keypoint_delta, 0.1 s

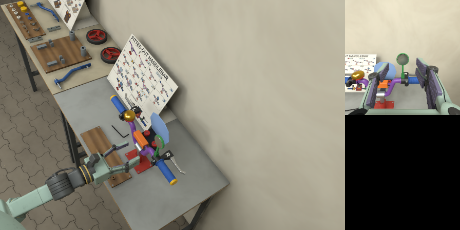R -22 934 556, 83 0 56, 56 0 -83, 66. Base. Camera 1263, 11 78 62, 99 -14 0

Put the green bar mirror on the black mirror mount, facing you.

done
